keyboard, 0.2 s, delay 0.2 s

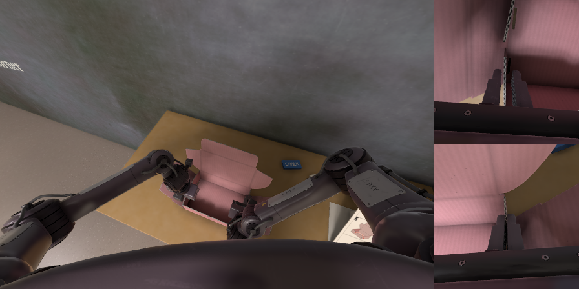R 129 738 236, 28 59 76, 94 0 -35, 2. L -124 732 248, 2 100 6, 93 1 -36, 14. Base. Camera 802, 0 82 57, 100 0 0

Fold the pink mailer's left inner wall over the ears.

R> x2 L> a14 r29 w10 i3 l4 z4
